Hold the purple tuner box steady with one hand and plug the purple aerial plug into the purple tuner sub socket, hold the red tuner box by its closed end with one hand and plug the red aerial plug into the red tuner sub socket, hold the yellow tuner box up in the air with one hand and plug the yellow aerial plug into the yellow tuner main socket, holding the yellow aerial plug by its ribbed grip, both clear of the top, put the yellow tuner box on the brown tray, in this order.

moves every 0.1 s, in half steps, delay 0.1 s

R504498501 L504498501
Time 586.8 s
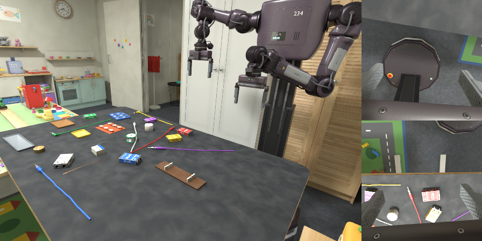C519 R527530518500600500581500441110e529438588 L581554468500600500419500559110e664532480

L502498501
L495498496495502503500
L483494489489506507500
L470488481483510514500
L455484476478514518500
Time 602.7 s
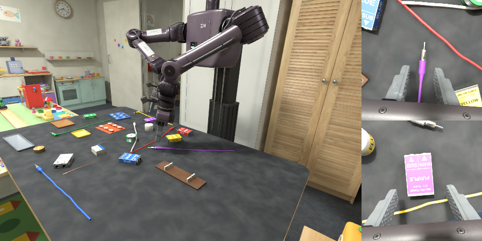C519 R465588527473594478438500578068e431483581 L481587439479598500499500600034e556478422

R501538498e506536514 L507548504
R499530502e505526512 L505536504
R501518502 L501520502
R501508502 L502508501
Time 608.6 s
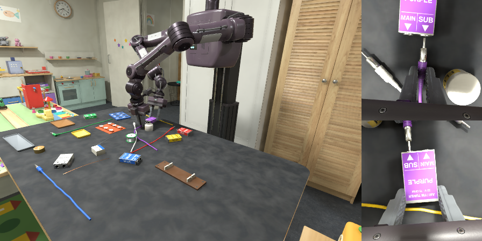C519 R465596528482594470414500552044e434490599 L453596502512598519586500448011e503485467

hold
L505498506500502500500
L509498513
L510498515500502500500e503512503
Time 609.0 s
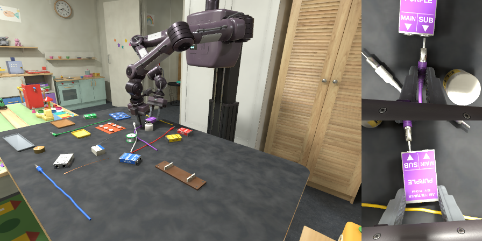C519 R465596528482594470414500552044e434490599 L453596503512598519585499448011e503485467

L511498514e504518499
L511498512e501508502
L509498511
R501500496 L509498511
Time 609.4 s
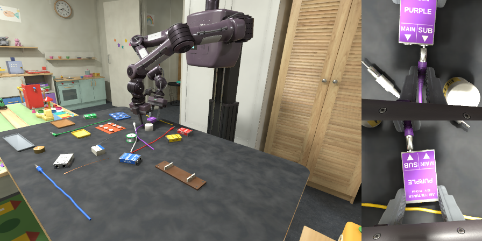C519 R465596528482594471414500552045e434490599 L454596506512598518585499447011e503486466

R500500494498500501500 L511498514502500499500
R498500491 L511500514
R497500491 L509502511504500499500
R495502488498502501500 L509502513
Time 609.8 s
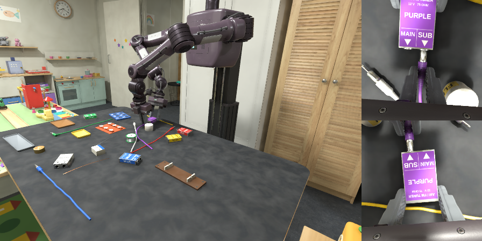C519 R465596528482594470414500551045e434490599 L455596507512598518585499448011e503486466

L509500513
hold
L509500513505502497500
hold
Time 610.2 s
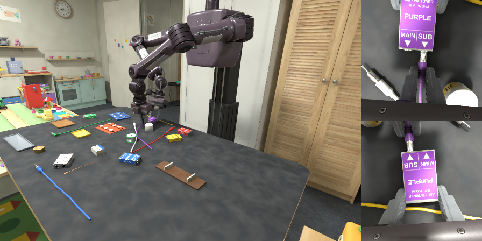C519 R465596528482594470414500552045e434490599 L456596507512598518585500448011e503486466

hold
R493502488 L512500516
L513498520
L514500523
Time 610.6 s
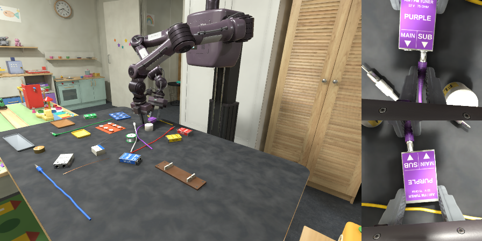C519 R465596528482594470414500552045e434490599 L456596507512598518585500448011e503486466

L515502525
L517500528
L518498530
L517500526
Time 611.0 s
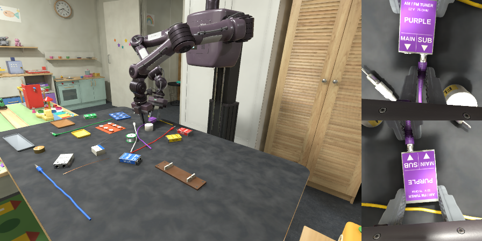C519 R465596528482594471414500552045e434490599 L456596508512598518585499448011e503486466

R492502485 L514502523
L513502520
R492504485495502503500 L514500523
hold
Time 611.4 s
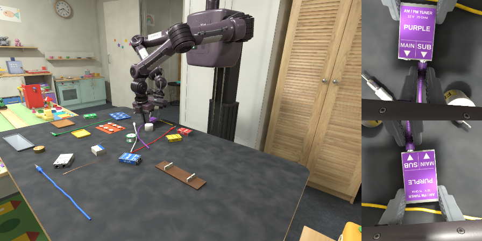C519 R465596528482594471414500552045e434490599 L457596510512598518585499448011e503487466

R490504485 L513504520
L513502520
R491502487 L511500518
R495502490498500501500 L508500515
R497500495499500502500 L505500510504502499500
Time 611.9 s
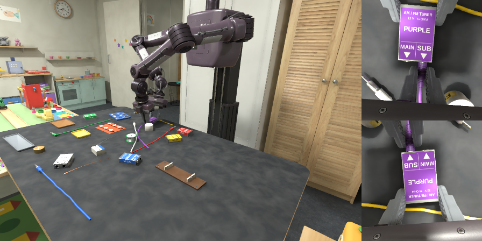C519 R465596528482594470414500551045e434490599 L457596510512598518585499448011e504487466

R500498500500500500500 L503498505502502501500
R503498503 L502498501
hold
hold
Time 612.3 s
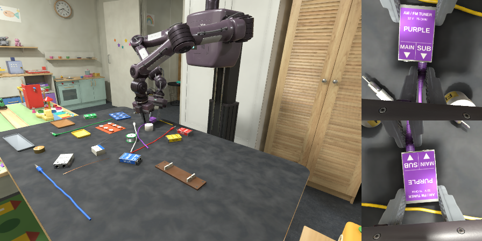C519 R465596528482594470414500552044e434490600 L457596511512598519585500447011e503487466

R504498501500498500518 L502498499500500500517
hold
R504498501
hold
hold
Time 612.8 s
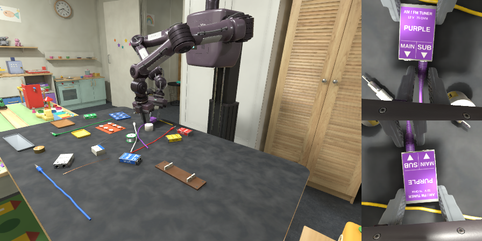C519 R465596528483594470414500551044e434489600 L457596510512598519585500448025e503487466

hold
R502498499 L502498499
R502490501 L500488494
R504480501500500500473 L500474487500498500540
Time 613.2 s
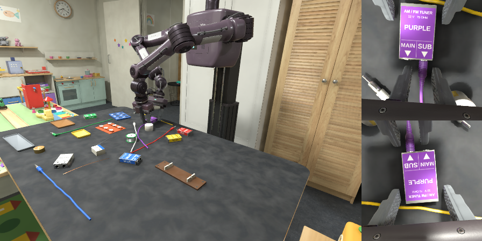C519 R465596528483594470414500551062e434489600 L457596510512597519585500447028e503487466

R507462504 L504454478499492502540
R512446501502500501500 L515436469499482504540
R520438487507498498500 L542428464500464506540
R529438473514498494500 L570432462503446509540
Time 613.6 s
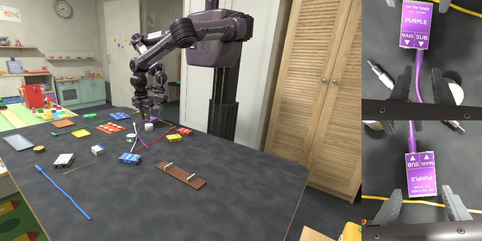C519 R466588529483594470414501551050e433486602 L458587506509598519588501453028e507481458

R538448457519496493500e488480392 L590452458507436511532e603488385
R547462447521496494500 L601474455510432509500
R550478444521496492500 L605490456512430510500
R553488443522494490500e521488379 L604498458516428509500
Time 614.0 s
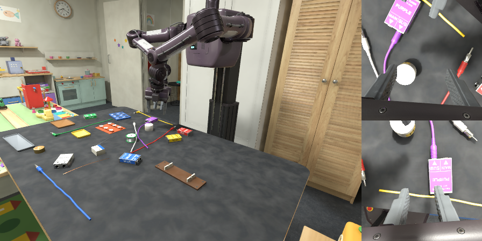C519 R473577520489598481412499548035e431483581 L476576496492597523600509498070e530478433

R553498441522494490500e530480379 L604500460521430508500
R553508441520494489500e539480389 L604504458523432507500
R552520444520494489500e546490401 L602516457527436506500
R544530449517496491500e547508418 L595528460527442506500
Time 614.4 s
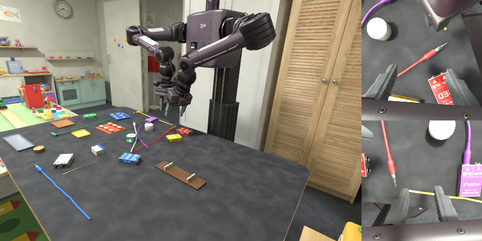C519 R485577507497600497410499544035e438479555 L498576487471592527585511552070e568482421

R534536462512496493500 L574540470522454504500
R522534475508496494500 L549544481516468503500
R510524486506498495500 L528534490510482501500
R506514493 L514520494506490502500
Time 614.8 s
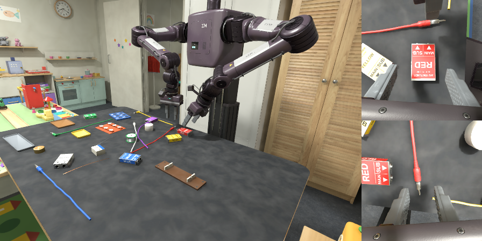C519 R493584498503600508409499541035e447483541 L515584479458586530561502580070e597482426

R504506499 L507510498502494501500
L506502500
hold
hold
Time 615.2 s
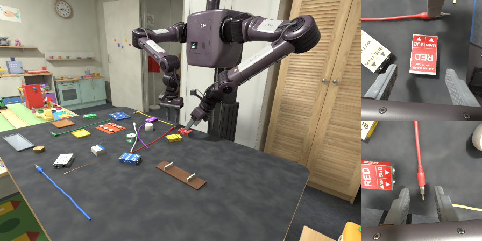C519 R494586496504599510409499541035e448484540 L517587478456585530556500583070e600482427

hold
hold
L497500503
R497500503 L494500507
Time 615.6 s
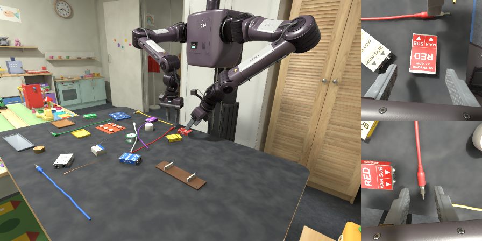C519 R494586496504599509409499541035e448484540 L517587478456585530556500583070e600482427

hold
R497498503
R499498504
hold
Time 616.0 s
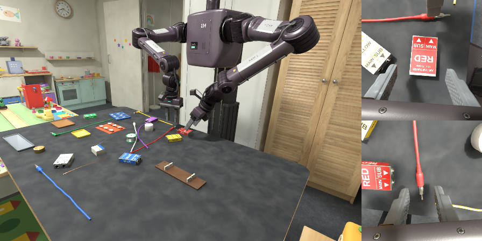C519 R493586496503599509409499541035e448484540 L516587479456585530556500583070e599483426

R501502502500500500494 L501500504500500500493
R502512501 L496506507
R503526497 L492516512
R501540496501500498500 L495530511
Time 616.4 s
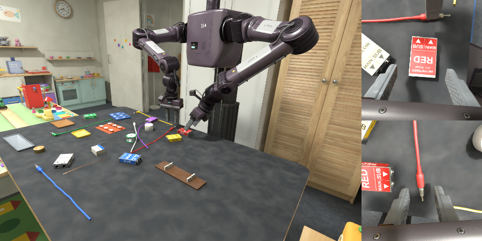C519 R493588496503599510409499541032e449485540 L516588479456585530556500583070e598483426

R501546498 L498538508
R502536501 L501532504
R502522501498498499500 L501518502
R501510502 L501508502
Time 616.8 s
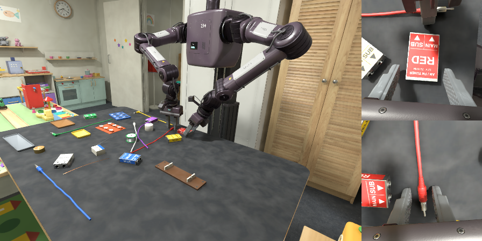C519 R494597495505599510409500541029e451490538 L515595480456585530556500583063e593487425

R501502504
hold
R499498502500500500471 L501498502500500500460
L501498502500500500460
L501498502500500500460
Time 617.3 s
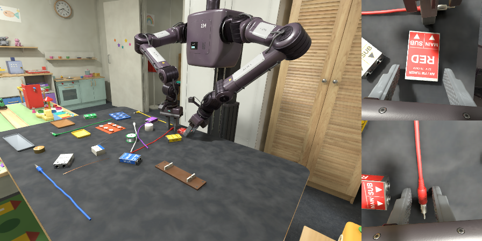C519 R493598495504599510408500540029e451491538 L515596480456585530556500583063e592488425

hold
L499498502500500500460
L499500502500500500490
L499500502500500500490
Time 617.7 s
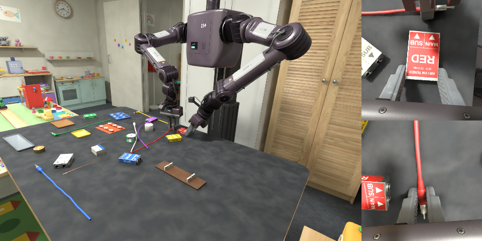C519 R494598495504599510408500540012e451491538 L515596480456585530556500583044e592488425

L501500502500500500490
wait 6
R501500502
R503500503
hold
hold
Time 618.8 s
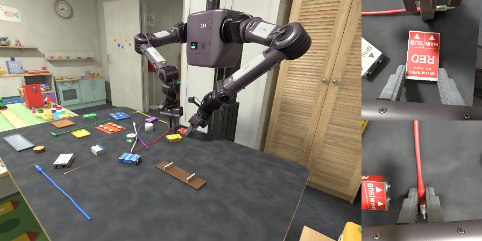C519 R494598495504599510408500540011e451491538 L515596480456585530556499583044e592488425

hold
R501494502
R501490502
R499480504
R499470504500502500500
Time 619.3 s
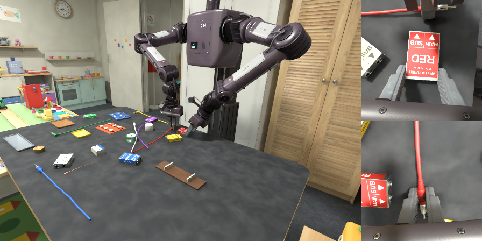C519 R494596495505599510408500540011e451490538 L515596480456585530556499583044e592488425

R498464506499506502500
R497462512499510502500
R494466519499526502500
R495468525498544501500
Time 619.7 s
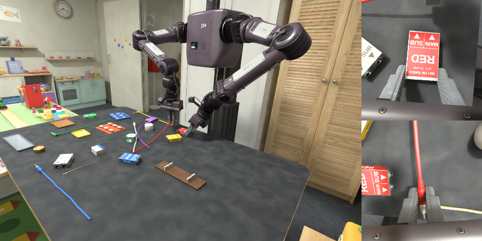C519 R493589497504599509412499547011e449487540 L515596480456585531556499583044e592488425

R492472533498554501500
R490476535498558501500
R486480531499560502500
R482486524499564502500
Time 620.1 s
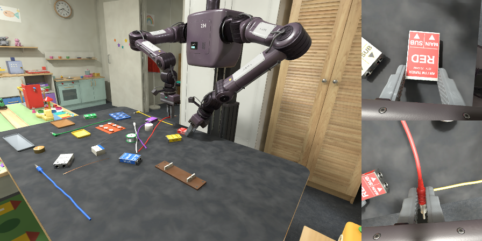C519 R491583504506600505438500579011e442487549 L515596480456585530556499583044e593488425

R480498503498566501500e488508528
R482512482498566499500e495514515
R483520472498566499500e502522507
R483522474499566498500
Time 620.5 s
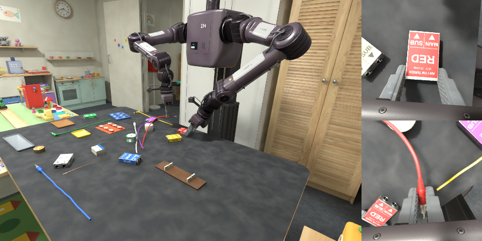C519 R487584502507600501485501599011e439489556 L515596480456585530556499583044e593488425

R483526487499564498500
R487532496499562498500
R497534497499558498500
R509534492499550498500
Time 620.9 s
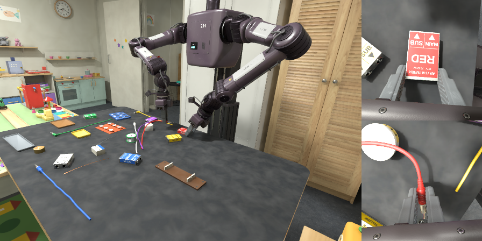C519 R484590499509600496533501594011e440496559 L515596480456585530556499583044e593488425

R520530487501536498500
R527524487501522498500
R524512488498512499500
R520502489498504499500
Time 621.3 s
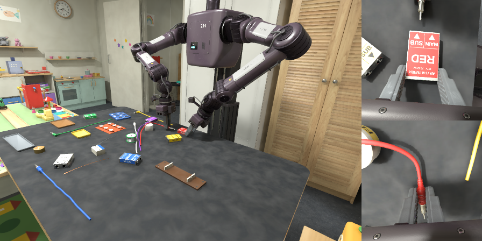C519 R488597496509599494555500583011e443502558 L515596480456585531556499583044e593488425

R515500492
R509500497
hold
R501498502
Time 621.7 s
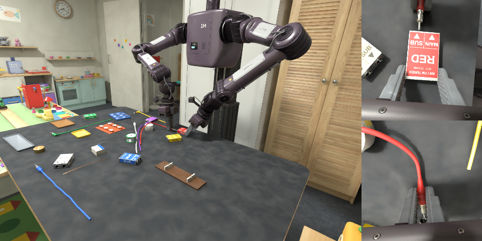C519 R491597494509599494556500583011e445504556 L515596480456585530556499583044e593488425

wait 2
R506498495
R512498489
R514498488
R515498492
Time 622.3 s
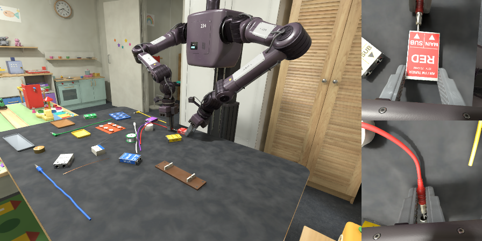C519 R492597493509599494556500583011e446504554 L515596480456585530556499583044e593488425

R512500495
R512500495
R512498495 L496500505499500502500
R512498495 L494500507
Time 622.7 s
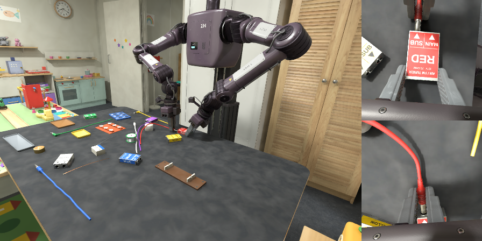C519 R494597491509599494556500583011e447505552 L515596480456585530556499583044e593488425

R512500495499500498500 L491502508
R509502497 L489502509
R512502495 L489502509501502502500
R512500495497500497500 L486504511e483504495
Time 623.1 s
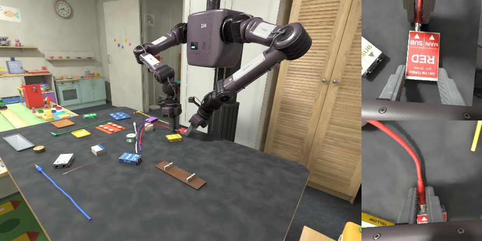C519 R496597490509599494556500583011e448505551 L515596480456585530556500583044e592488425

Le483504495
hold
hold
R514498494
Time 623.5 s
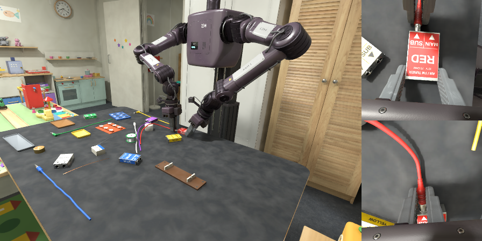C519 R496597490509599494556500583011e448505551 L515596480456585530556499583044e592488425

R517496492 L486504511
R520498489
R522502488
R522500490
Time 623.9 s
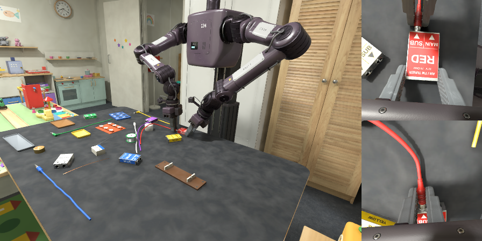C519 R497597489509599494556500583011e449505550 L515596480456585530556499583044e592488425

R519496491
R517498491e506496487 L486504512
R517500491 L484504512501502504500
R517498492497500495500 L483504514
